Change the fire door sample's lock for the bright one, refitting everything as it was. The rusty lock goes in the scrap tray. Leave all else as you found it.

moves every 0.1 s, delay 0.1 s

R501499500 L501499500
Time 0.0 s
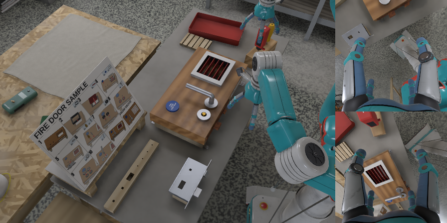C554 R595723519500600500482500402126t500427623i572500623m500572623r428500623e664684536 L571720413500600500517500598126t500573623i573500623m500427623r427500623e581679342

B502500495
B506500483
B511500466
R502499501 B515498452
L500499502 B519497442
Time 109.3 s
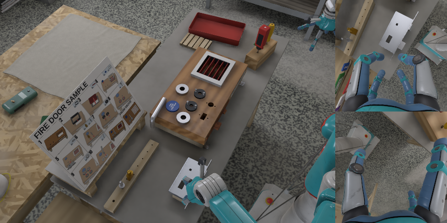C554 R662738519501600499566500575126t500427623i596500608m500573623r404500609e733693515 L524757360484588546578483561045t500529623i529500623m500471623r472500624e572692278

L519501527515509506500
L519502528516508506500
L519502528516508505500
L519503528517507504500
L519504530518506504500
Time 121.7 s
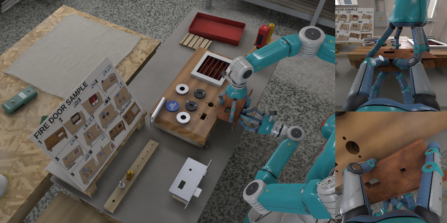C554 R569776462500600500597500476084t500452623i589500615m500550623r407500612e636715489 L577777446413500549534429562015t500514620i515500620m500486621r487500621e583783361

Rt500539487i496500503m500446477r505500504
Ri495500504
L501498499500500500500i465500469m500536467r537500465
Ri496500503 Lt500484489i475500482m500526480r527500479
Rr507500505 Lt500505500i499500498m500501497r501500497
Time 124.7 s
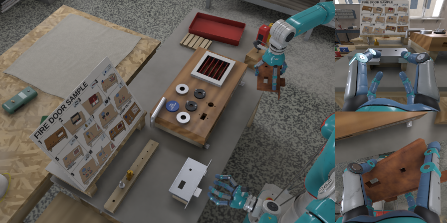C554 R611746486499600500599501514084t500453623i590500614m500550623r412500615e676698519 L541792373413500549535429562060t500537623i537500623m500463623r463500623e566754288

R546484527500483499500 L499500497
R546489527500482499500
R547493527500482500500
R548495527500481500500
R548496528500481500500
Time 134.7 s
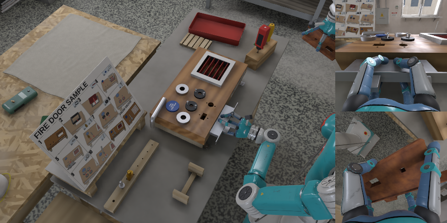C554 R667742518500600500562500578084t500453623i590500614m500550623r412500615e739692512 L557787448412502547532429563018t500516622i517500622m500485623r485500622e575780356

Li459497461r538497465
Li459497461r538497465
L501497499i459497462r538497466
Lt500472479i459497462r538497466
Li459497461r538497466
L501498499t500484491i475498484m500525484r523498486
Lt500500501i499500500m500501500r501500500
Lt500501500i501500500m500499500r499500500
Lt500502500i503500500m500497500r497500500
Lt500503499i504500499m500497499r497500499
Lt500508500i508500500m500491500r492500500
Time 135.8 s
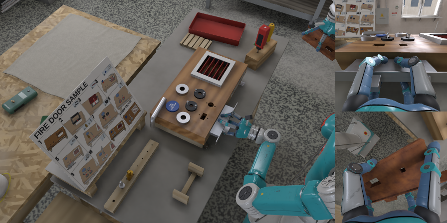C554 R667742518500600500562500578084t500453623i590500614m500550623r412500615e739692512 L557787448412502547532429563026t500519622i520500622m500480623r480500623e575780356

Lt500516500i514500500m500483499r484500499
Lt500512501i512500501m500482499r483500500
Lm500489500r489500500
Lm500497500r497500500
L502500498t500501500m500502501r501500501
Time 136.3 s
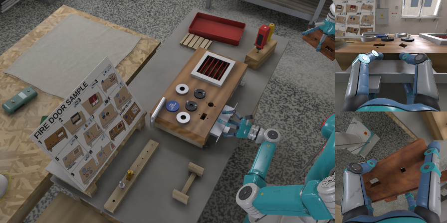C554 R667742518500600500562500578084t500453623i590500614m500550623r412500615e739692512 L557787448412502547532429563055t500533623i532500623m500465623r465500623e575780356

L504499497
L507499496
L509499495
L512499494
L516499492501501501500
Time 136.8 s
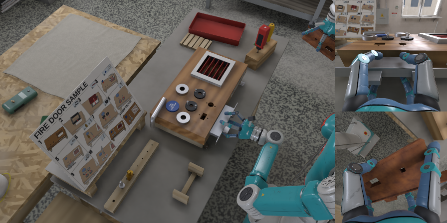C554 R667742518500600500562500578084t500453623i590500614m500550623r412500615e739692512 L561787446412502547532429563053t500533623i533500623m500467623r467500623e577781355

L517499493501502502500
L515499497
L511499500
L506499500
hold
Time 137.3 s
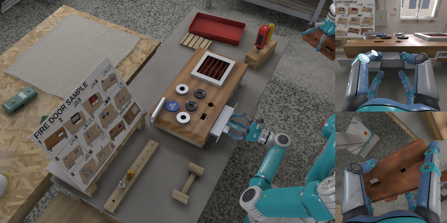C554 R667742518500600500562500578084t500453623i590500614m500550623r412500615e739692512 L567787445413500549534429562053t500533623i533500623m500467623r467500623e579783355

hold
hold
Lt500492500i492500500m500509500r509500500
Lt500488500i488500500m500512500r513500500
Lt500488500i488500500m500513500r513500500
Lt500488500i488500500m500513500r513500500
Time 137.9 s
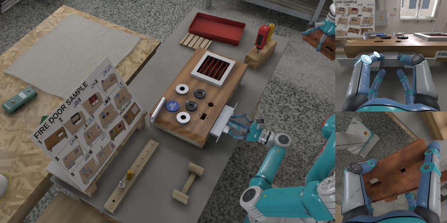C554 R667742518500600500562500578084t500453623i590500614m500550623r412500615e739692512 L567787445413500549534429562034t500523623i524500623m500476624r476500624e579783355

Lt500490500i490500500m500510499r510500499
Lt500491496i486500494m500514493r514500493
Lt500498500i497500500m500504500r504500500
Lt500495497i492500496m500508496r508500496
Lt500485491i479500486m500521487r521500487
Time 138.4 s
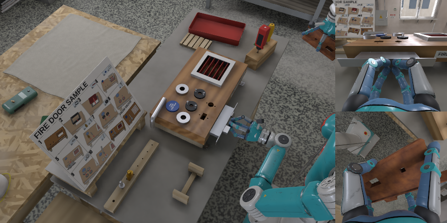C554 R667742518500600500562500578084t500453623i590500614m500550623r412500615e739692512 L567787445413500549534429562011t500513622i512500622m500489621r489500622e579783355

Lt500499500i499500500m500501500r501500500
Lt500492496i487500492m500513492r513500492
Lt500504504i505500504m500495504r494500504
Lt500503502i503500502m500498502r498500502
Lt500502501i502500501m500499501r499500501
L497499501t500498499i498500499m500503499r503500499
L492499504t500501501i502500502m500498501r497500501
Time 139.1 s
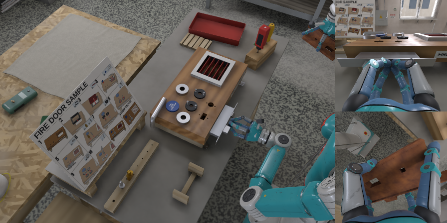C554 R667742518500600500562500578084t500453623i590500614m500550623r412500615e739692512 L567787445413500549534429562007t500511622i509500621m500491622r491500621e579783355

L487498507r497500502
L484499508
L482499509i503500501m500497501r498500501
L484499508t500501501i502500501
L487498506t500501501i502500501m500499501
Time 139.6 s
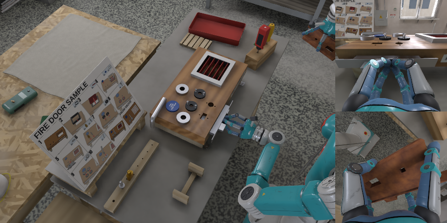C554 R667742518500600500562500578084t500453623i590500614m500550623r412500615e739692512 L560787449413500549534429562009t500511623i511500622m500489623r489500623e576781357

L490498504i502500501
L493498502t500501501
hold
Lt500502501
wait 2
Li502500501
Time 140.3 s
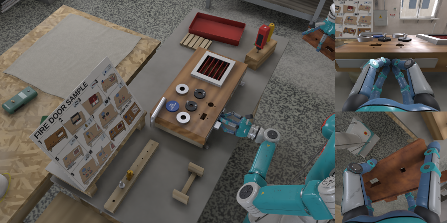C554 R668742518500600500562500578084t500453623i590500614m500550623r412500615e739692512 L557787450413500549534429562010t500511623i511500623m500488623r489500623e576780358

Le506505498
Le512510495
L499498500t500511501i511500501m500491500r491500500e513510495
L505499496t500513501i512500501m500489500r489500500
L515497489t500514501i513500501r492500500
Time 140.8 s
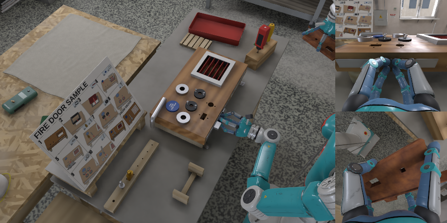C554 R667742518500600500562500578084t500453623i590500614m500550623r412500615e739692512 L558787450413500549534429562022t500519624i518500623m500483623r483500623e580784355

L525493481501501500500t500504500i504500500m500496500
L523489478503504499500t500498499i499500499
L511488482507510497500t500496499m500501500r501500500
L501487486510514496500t500497500
L498486486511515497500t500498500m500501500
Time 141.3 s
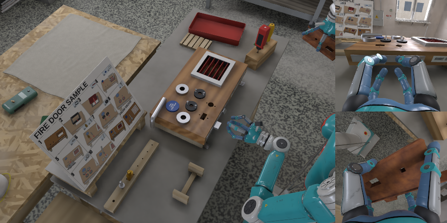C554 R667742518500600500562500578084t500453623i590500614m500550623r412500615e739692512 L565782440422498562540421548028t500521623i521500623m500479623r480500623e578785343

L498485485510516497500i499500500
L497484484508517498500
L496484483507518499500
L496483483506519499500
L496483482504519499500
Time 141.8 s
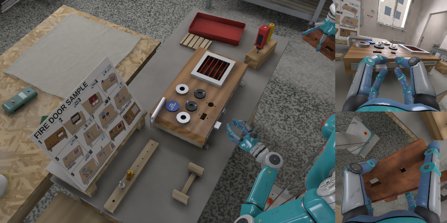C554 R667742518500600500562500578084t500453623i590500614m500550623r412500615e739692512 L564774432446491584548415522027t500520623i520500623m500480623r481500623e565774323

L496483481502518500500
L495483481500518502500
L495483481497519503500
L495483481495519503500
L495483481493517503500
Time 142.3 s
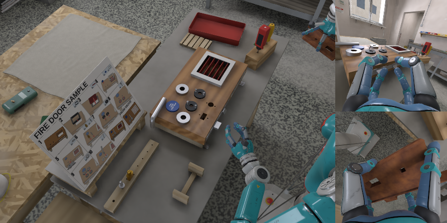C554 R667742518500600500562500578084t500453623i590500614m500550623r412500615e739692512 L562766423475493597555417508027t500520623i520500623m500480623r481500623e555752304

L495484481491516503500
L495485481489515503500
L495485482488514504500
L495485482486513504500
L495486483485511504500
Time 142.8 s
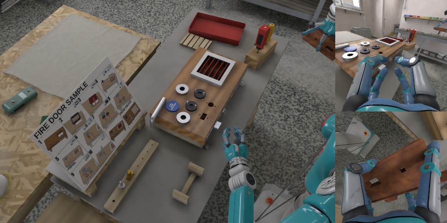C554 R667742518500600500562500578084t500453623i590500614m500550623r412500615e739692512 L559758412504517598564424511027t500520623i520500623m500480623r481500623e554728291

L495487483484509504500
L496488483483508504500e507475489
L496488483483507504500
L495489483482505503500
L495488484482504503500
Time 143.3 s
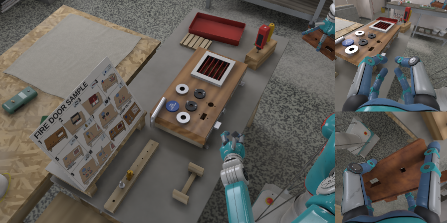C554 R667742518500600500562500578084t500453623i590500614m500550623r412500615e739692512 L557754404513545588570433524027t500520623i520500623m500480623r481500623e558713286

L495488484481503503500
L495489483481501502500
L495490482481499501500
L495490482481498501500
L495491482482497501500
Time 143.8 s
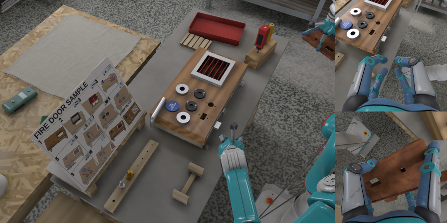C554 R667742518500600500562500578084t500453623i590500614m500550623r412500615e739692512 L554749394511574567573448545027t500520623i520500623m500480623r481500623e559703287

L495491482482495500500
L495492482482494500500
L495493482482494500500
L494493482482493500500
L494493483482492500500
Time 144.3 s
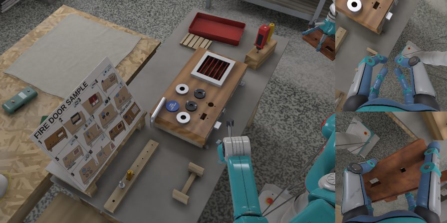C554 R667742518500600500562500578084t500453623i590500614m500550623r412500615e739692512 L550746384505592539567468567027t500520623i520500623m500480623r481500623e556701291

L494494483483491500500
L495495483483491500500
L495495484483491500500
L495496485484491500500
L495497487487493500500
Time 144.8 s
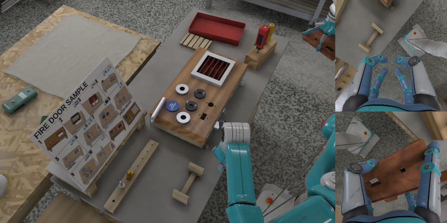C554 R667742518500600500562500578084t500453623i590500614m500550623r412500615e739692512 L547744375501600509553492584026t500520623i520500623m500480623r481500623e551701298

L497498491491495500500
L499498494495497501500
hold
L501498499499499500500
hold
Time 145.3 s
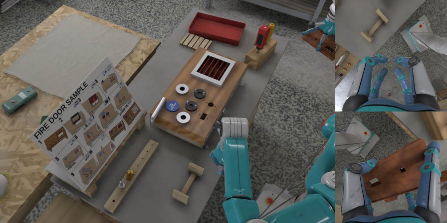C554 R667742518500600500562500578084t500453623i590500614m500550623r412500615e739692512 L546743372500600500548500588027t500520623i520500623m500480623r481500623e550701300

hold
L500499499 B502500500
B511500500
B523500500
B534500500
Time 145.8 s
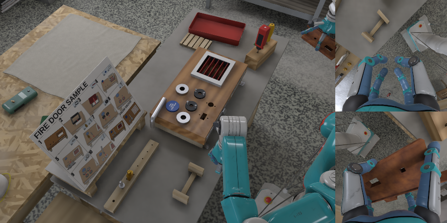C554 R662742522500600500562500578084t500453623i590500614m500550623r412500615e735692515 L541743376500600500548500587027t500520623i520500623m500480623r481500623e546701303

B545500500
B554500500
B559500501
B562500501
B562500501
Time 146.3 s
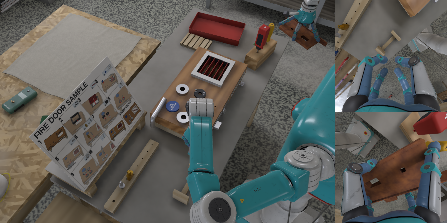C554 R637742541500600500562500578084t500453623i590500614m500550623r412500615e712692533 L516743395500600500548500587027t500520623i520500623m500480623r481500623e523701321

B558500501
B552500501
B544500501
B533500501
B520500501
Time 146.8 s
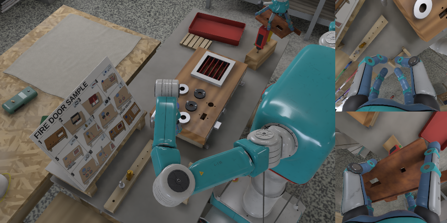C554 R619743555501600499562500578084t500453623i590500614m500550623r412500615e691692549 L498743409500600499548500588027t500520623i520500623m500480623r481500623e503701337

B508500502
B502500509
B500500522
B499501537
R498497499 L499500499 B499501550
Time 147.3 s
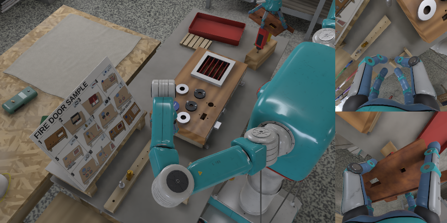C554 R610742556500600500557500582084t500453623i590500614m500550623r412500615e682692554 L498743403500600500543500590027t500520623i520500623m500480623r481500623e506701332

R499497499500499500500 B499502560
L501499499 B499504566
L501499499 B500506571
R499497499 B500508573
L500499499 B500510572
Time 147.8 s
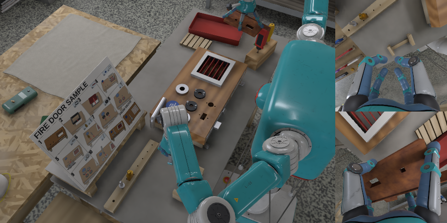C554 R575742551500600500532500595084t500453623i590500614m500550623r412500615e649692568 L509743373500600500517500599027t500520623i520500623m500480623r481500623e533701309

B500512567
B500514558
B501517548
B501518537
R501497500 L500499500 B501520523
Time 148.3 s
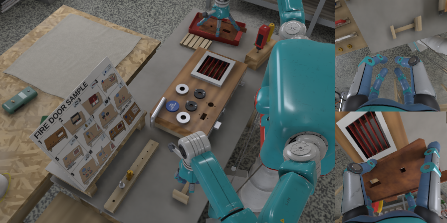C554 R555742543500600500516500599084t500453623i590500614m500550623r412500615e621692573 L519743356500600500500500600027t500520623i520500623m500480623r481500623e558701296

R503497501
L502498500
hold
L500499500
R502497500
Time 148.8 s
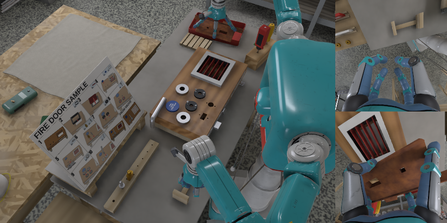C554 R553742542500600500514500599084t500453623i590500614m500550623r412500615e618692573 L521743355500600500498500600027t500520623i520500623m500480623r481500623e561701295

hold
hold
R501497501 B500500500
R502497507t500539488m500447477r504500503
R506496515
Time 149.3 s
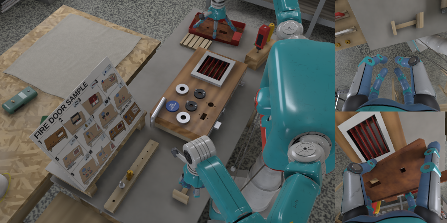C554 R553742543500600500513500599084t500453623i590500614m500550623r412500615e619692573 L523743354500600500497500600027t500520623i520500623m500480623r481500623e562701295

R507497531 L500499501
R508498543
R511497550 L500499501
R513496551 L502498500
R512496552 L502498499
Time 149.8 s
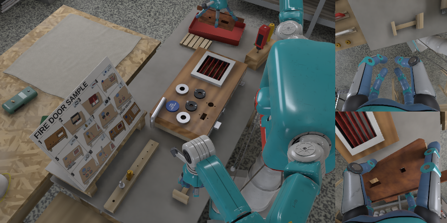C554 R558742566500600499513501599084t500453623i590500614m500550623r412500615e630689571 L521743355500600500498500600027t500520623i520500623m500480623r481500623e561701295

R510497552501500500500
R509498553 L501499499
R510498553
R510503551
R509511548 L502499499
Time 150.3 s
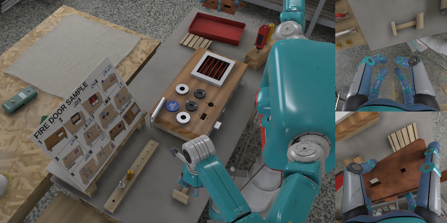C554 R564744597500600499514501599084t500453623i590500614m500550623r412500615e631689571 L521743355500600500498500600027t500520623i520500623m500480623r481500623e560701295

R508523542 L501499499
R507534535
R506543524
R504548515
R503550510
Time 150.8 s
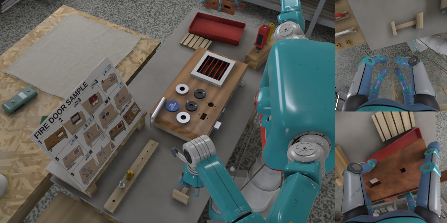C554 R567767612501600499514501599084t500453623i590500614m500550623r412500615e625695573 L521743355500600500498500600027t500520623i520500623m500480623r481500623e561701295

R503550508
R502549507
R502546506e485519504
R502542503e486518503
R501537501e487517502
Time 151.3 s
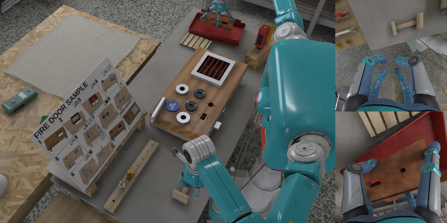C554 R568794616500600499513501599084t500453623i590500614m500550623r412500615e618705576 L521743355500600500498500600027t500520623i520500623m500480623r481500623e561701295

R502530500e489514501
R501522499
R501514499
R501509499
R501506499
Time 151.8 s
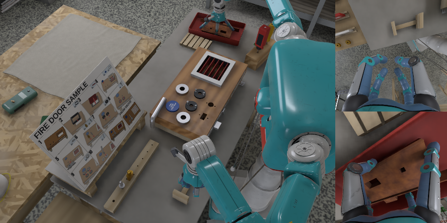C554 R568803616502600500514500599084t500453623i589500615m500550623r410500614e613711576 L521743355500600500498500600027t500520623i520500623m500480623r481500623e561701295

R501504500
hold
hold
R501502500t500521497i499500501m500470494r503500502
Rt500499500i501500500m500499500r500500501
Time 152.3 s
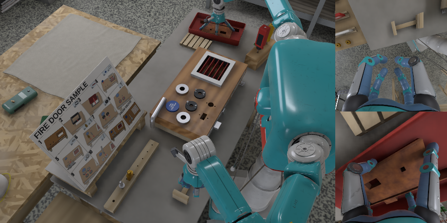C554 R568804616502600500514500599084t500452623i588500615m500550623r407500611e612712576 L521743355500600500498500600027t500520623i520500623m500480623r481500623e561701295

Rt500499500m500501500
R501501500t500497500m500502500r501500501
Rt500497500m500503501
Rt500493500i502500499m500507501r499500499
Ri505500496m500508500
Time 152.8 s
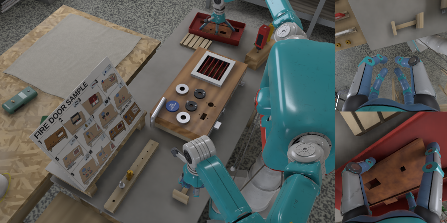C554 R568805616501600500514500599092t500447623i589500614m500553623r405500610e613711576 L521743355500600500498500600027t500520623i520500623m500480623r481500623e561701295

Rt500496500i506500495m500508500r499500499
Rm500507499
Ri504500497r498500498
R501497499
R501489500r498500498
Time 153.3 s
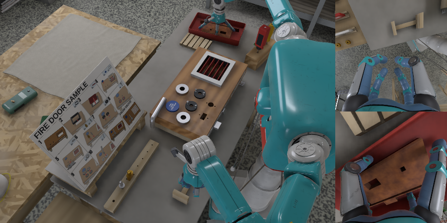C554 R568804616501600500514500599105t500443623i596500609m500562623r406500610e613711576 L521743355500600500498500600027t500520623i520500623m500480623r481500623e561701295

R500477500t500502500m500497501r498500498
R500466499t500509501i499500501m500486502r499500499
R500459499t500499500i500500499m500496500r498500498
R499456498t500504501i499500500m500491501r499500499
R499454496t500511499i497500502m500482499r501500501
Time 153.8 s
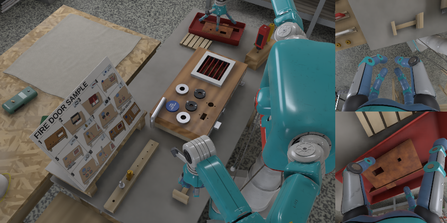C554 R568784615500600500513500599092t500447624i593500611m500553624r406500611e619702576 L521743355500600500498500600027t500520623i520500623m500480623r481500623e561701295

R498452494500500500500t500497499i502500498m500503499r497500497
R497449492i502500498m500507499r497500497
R497447490t500490500i505500496
R496447487r498500498
R495448484
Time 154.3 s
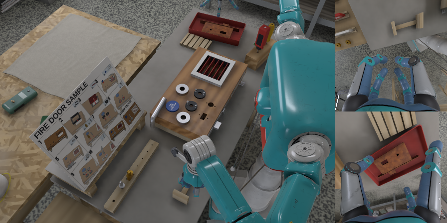C554 R566760610500600500514500599099t500443623i594500611m500556623r407500611e626693573 L521743355500600500498500600027t500520623i520500623m500480623r481500623e561701295

R493453477r498500498
R490462467
R487474458r498500498
R485486451r498500498
R484493448r498500498
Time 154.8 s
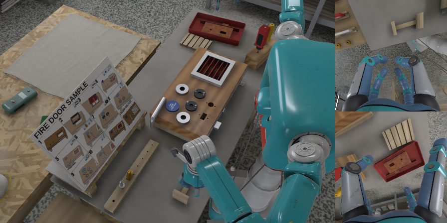C554 R559742588500600501514499599100t500443623i596500609m500557623r409500613e629690572 L521743355500600500498500600027t500520623i520500623m500480623r481500623e561701295

R484495448r498500498
R484495448499500500500
R484495448
R484495448
R485495448
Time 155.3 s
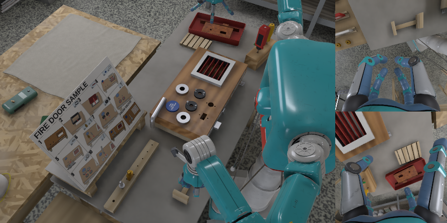C554 R550740560500600501514499599100t500443623i596500609m500557623r410500614e621692573 L521743355500600500498500600027t500520623i520500623m500480623r481500623e561701295

R485495449499500500500e472502500
R486496452e469501498
R488496460
R492498473
R496497485
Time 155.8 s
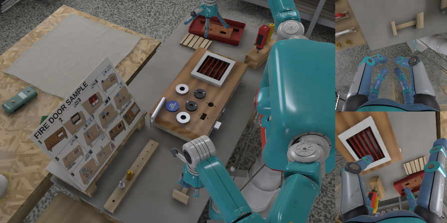C554 R543739540500600500514500599100t500443623i596500609m500557623r410500614e607694572 L521743355500600500498500600027t500520623i520500623m500480623r481500623e561701295

R499498494
hold
R501499500
hold
B500500497
